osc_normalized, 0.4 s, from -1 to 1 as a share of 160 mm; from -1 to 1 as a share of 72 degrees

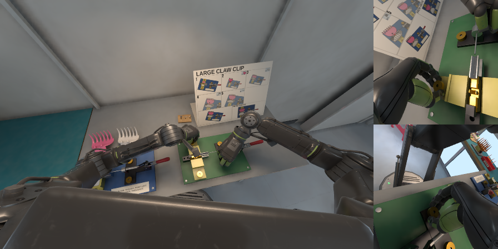R 297 -164 34, 0 1 -100, -81 58 1, 18, tips 14 30 124, 24 62 125, 7 63 125, -10 40 61, -21 40 56. L 374 7 33, 0 1 -100, -81 59 0, 15, tips 18 -33 124, 24 -66 125, 4 -62 124, -9 -40 60, -20 -39 54. Base. Head 5 56. Camera 93 6 612, 55 5 -83, 9 -100 0

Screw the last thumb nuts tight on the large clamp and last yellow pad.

[-0.007, -0.006, -0.001, -0.002, 0.005, -0.250, 0.98, 0.014, 0.041, -0.027, -0.005, -0.017, -0.006, -0.006, -0.024, -0.014, 0.001, 0.002, -0.017, -0.004, 0.007, -0.015, 0.007, -0.001, 0.000, 0.004, 0.004, -0.259, 0.99, -0.007, -0.002, 0.000, -0.002, 0.008, -0.002, 0.001, -0.008, 0.005, -0.005, -0.005, -0.006, -0.004, -0.007, -0.014, 0.000, 0.000, 0.000, 0.000, 0.000]
